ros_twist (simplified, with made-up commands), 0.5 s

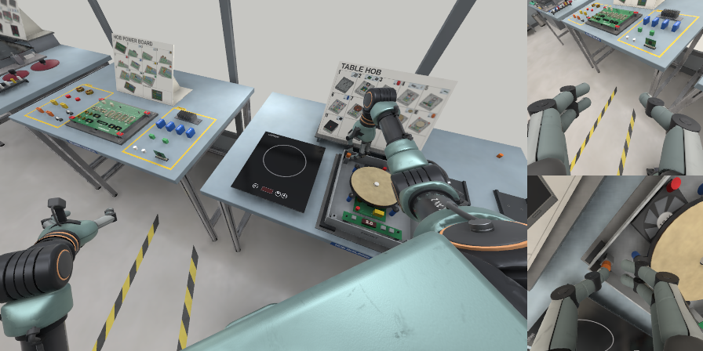R 521 -578 946, 0 0 -100, -100 0 0, 15, tips 0 -17 146, 12 16 146, -12 15 146. L 510 293 1065, 80 13 -59, -2 -97 -24, 69, tips 0 43 146, 12 -43 147, -12 -43 146. Base. Head -22 52. Camera 122 -30 1537, 57 -23 -79, -37 -93 0

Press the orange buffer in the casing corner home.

right_twist: {linear: {x: -0.003, y: 0.000, z: -0.003}, angular: {x: 0.00, y: 0.00, z: 0.00}}
right_gripper: {position: 0.015}
right_thumb: {thumb_x: 0.000, thumb_y: 0.000, thumb_z: 0.000}
right_index: {index_x: 0.000, index_y: 0.000, index_z: 0.000}
right_middle: {middle_x: 0.000, middle_y: 0.003, middle_z: 0.000}
left_twist: {linear: {x: 0.000, y: 0.000, z: 0.000}, angular: {x: 0.00, y: 0.00, z: 0.00}}
left_gripper: {position: 0.070}
left_thumb: {thumb_x: 0.000, thumb_y: 0.000, thumb_z: 0.000}
left_index: {index_x: 0.000, index_y: 0.000, index_z: 0.000}
left_middle: {middle_x: 0.000, middle_y: 0.000, middle_z: 0.000}
cmd_vel: {linear: {x: 0.000, y: 0.000}, angular: {z: 0.000}}
head: {pan: 0.00, tilt: 0.00}
